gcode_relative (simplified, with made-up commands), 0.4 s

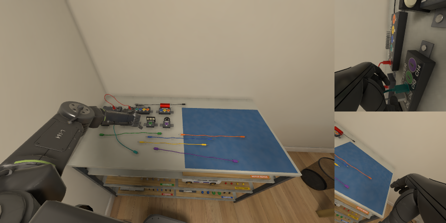R 344 -420 371, 0 0 -100, 100 1 0, 81, tips 13 -10 103, 18 89 104, 3 90 105, -11 90 102, -24 88 86. L 609 416 48, -4 70 -71, -99 -13 -8, 14, tips 14 -21 91, 14 -58 91, 5 -37 64, -8 -34 55, -18 -32 50. Base. Head 13 46. Camera 131 16 684, 68 15 -72, 22 -98 0

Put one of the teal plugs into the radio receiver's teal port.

T2 G91 G1 X0.5 Y-8.0 Z18.2 A0.0 B0.0 C0.0 S11.6
T2 M100 (thumb) -0.1 -0.9 -0.2
T2 M100 (middle) 0.3 0.2 -1.2
